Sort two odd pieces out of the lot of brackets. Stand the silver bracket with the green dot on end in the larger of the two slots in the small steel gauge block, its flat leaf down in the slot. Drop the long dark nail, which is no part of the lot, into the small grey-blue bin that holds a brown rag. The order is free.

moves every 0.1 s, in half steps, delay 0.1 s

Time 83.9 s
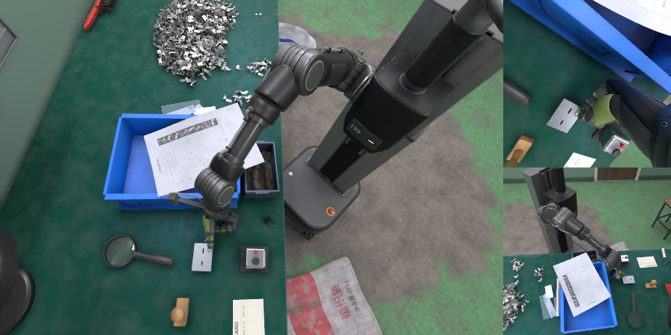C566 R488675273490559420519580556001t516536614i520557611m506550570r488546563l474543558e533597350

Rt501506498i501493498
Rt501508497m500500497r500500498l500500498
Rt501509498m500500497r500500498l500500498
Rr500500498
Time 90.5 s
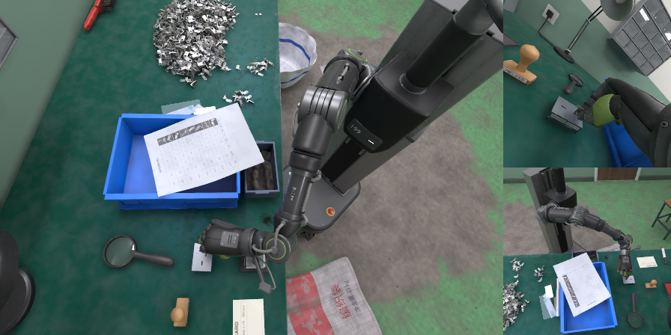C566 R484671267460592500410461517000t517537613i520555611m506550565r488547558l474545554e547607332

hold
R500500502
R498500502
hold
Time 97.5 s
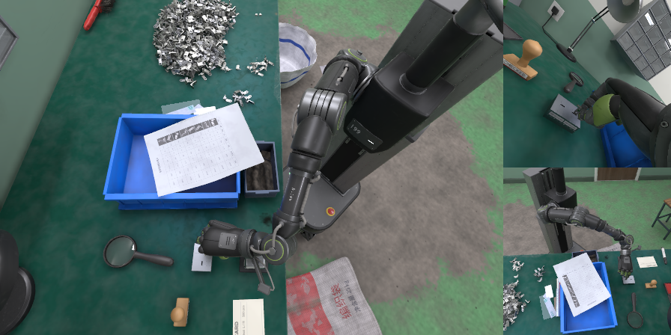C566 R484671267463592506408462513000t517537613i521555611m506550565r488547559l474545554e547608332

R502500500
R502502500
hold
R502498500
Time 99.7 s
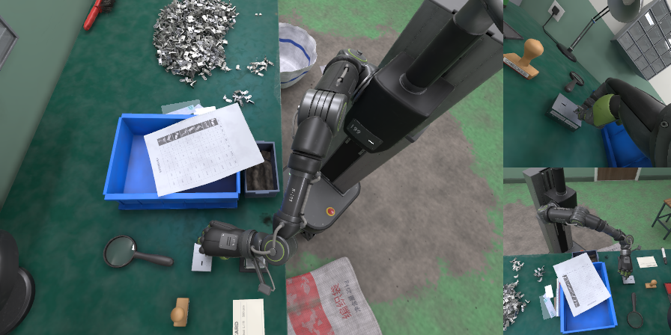C566 R484671267463593506408462513000t516537613i521555611m506550565r488547559l474545554e547608331

hold
R502504500
R502504500
R502504500
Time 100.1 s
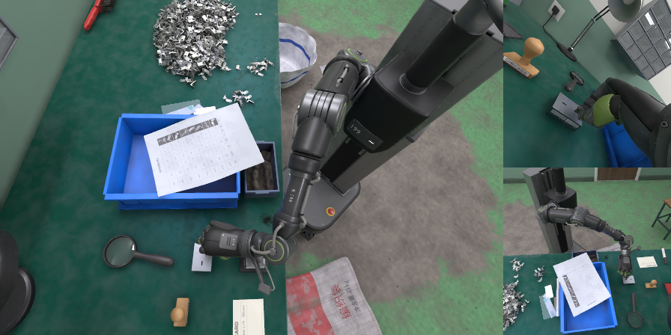C566 R484672267462592506408462513000t516537613i521555611m506550565r488547559l474545554e547608331

R502504500
hold
R502502502
hold
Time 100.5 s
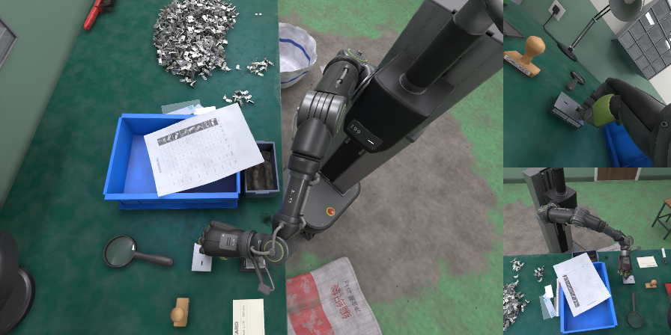C566 R484673267462592506408462513000t516537613i521555611m506550565r488547559l474545554e547609331

R502498500
R502498500
hold
hold
hold
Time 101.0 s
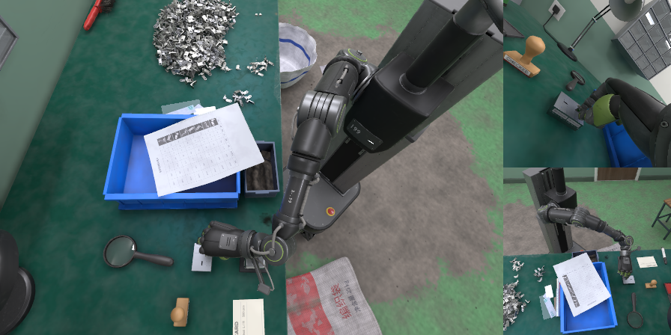C566 R484673267463593506408462513000t516537613i521556611m506550565r488547559l474545554e547609331

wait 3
R502500502
R502502502
hold
R502504500
R502504500
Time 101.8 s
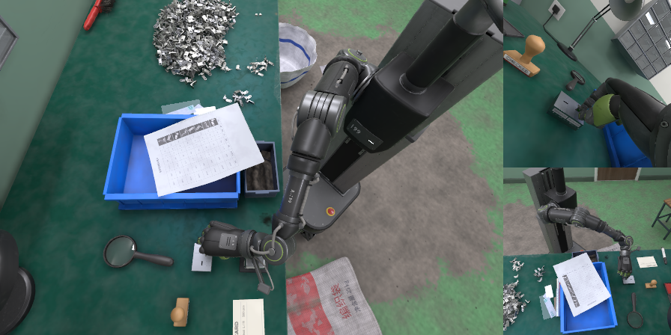C566 R484673267463593506408462513000t516537613i521556611m506550565r488547559l474545554e547609331

hold
Rt502505499
Ri500495498
Rt502506499r500500499
hold
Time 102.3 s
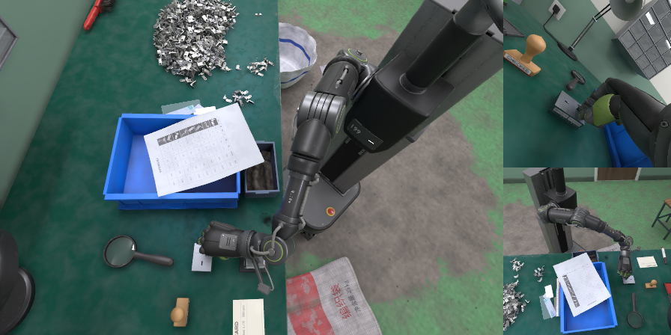C566 R484674267462592506408462513000t516538613i521556611m506550565r488547559l474545554e547609331

Rt502503499i501496499
Rt500501500i500499500r500500501
Rt500499500i501500500r500500501
Rt500498500i500501500
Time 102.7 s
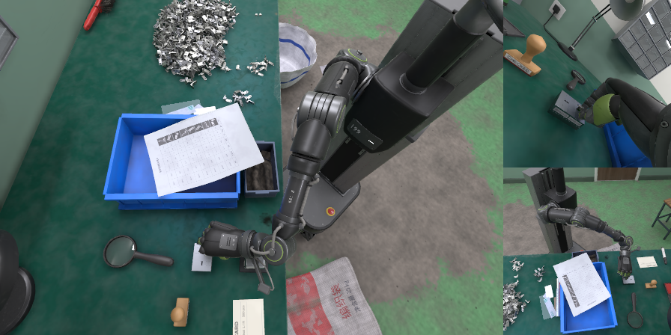C566 R484674267463593506408462513000t516538613i520557611m506550565r488547558l474545554e547609331

Rt500497500i500501500
Rt500496500i499503501
Rt500491500i498511502m500500501r500500501l500500501
Rt500490500i497514502m500500503r500499503l500499503
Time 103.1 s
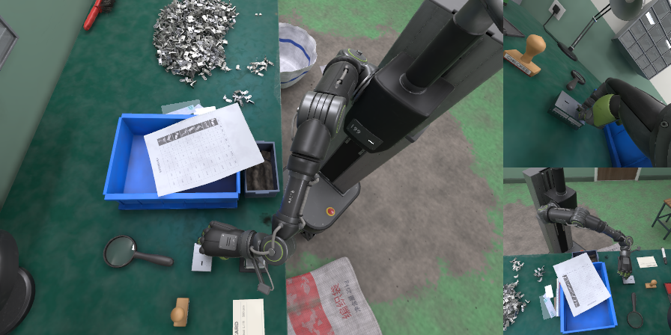C566 R484674267462593506408462513000t516537613i520557611m506550565r488547559l474545554e547609331

Rt500488501m500500504
Rt500489501i499504500m500500504r500499503l500499503
R502500500t500489501m500500503l500500502
R504498500t499490502r500500502
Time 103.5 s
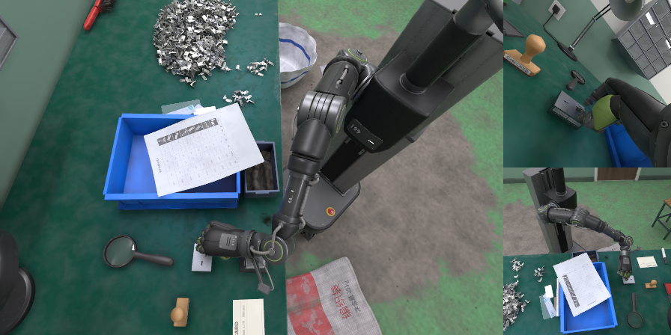C566 R484673267462592506408462513010t517533612i518569613m506550569r488546562l474544557e547609331

R504492500t499486502i499505501
R504486500
R504472502t500499500i499507500
R510460501t500498500i499509500
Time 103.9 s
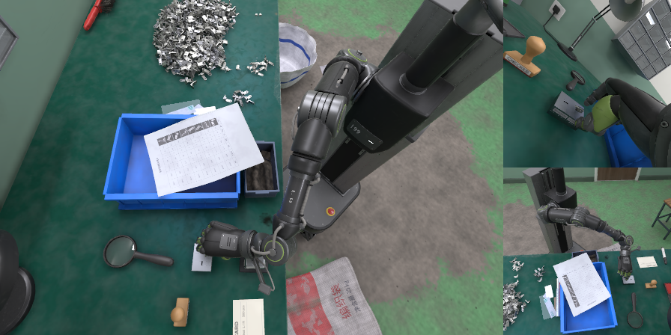C566 R485672267463593506408462513023t516520614i518570613m506550570r488546564l474544558e547608331

R518448501t500494500i498513500
R524434500t500488500i499516499
R526430500t500491500
R522442500t500496500i500506499
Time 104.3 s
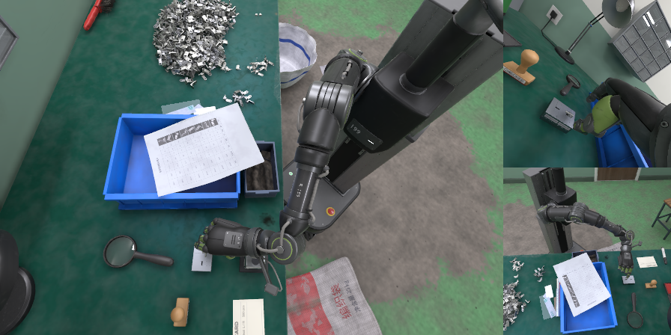C566 R487665267463593506408462513031t516517614i517580613m506550570r488546564l474544558e549602333

R514462501
R506480502
hold
R502500500
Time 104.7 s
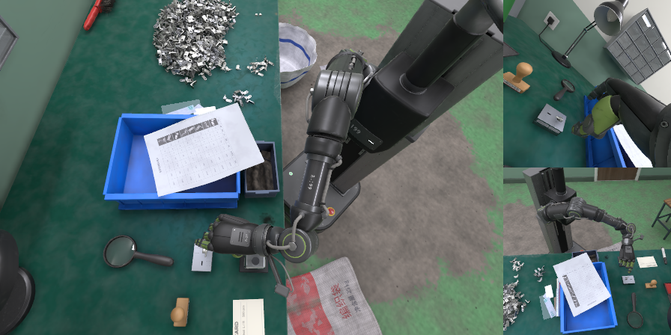C566 R490654267462592506408462513041t516511614i517588612m506550570r488546564l474544558e551597334

hold
hold
hold
hold
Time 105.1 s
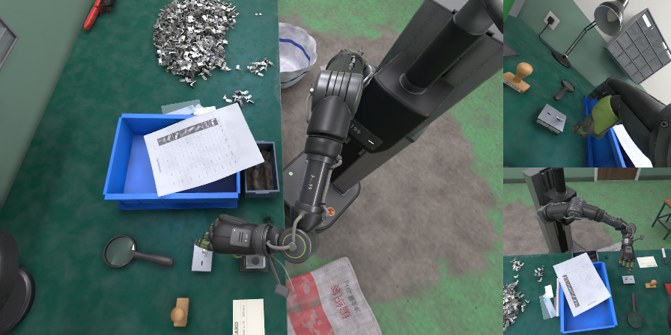C566 R490654267463593506408462513041t516511614i517588612m506550570r488546564l474544558e551597334

hold
hold
hold
hold
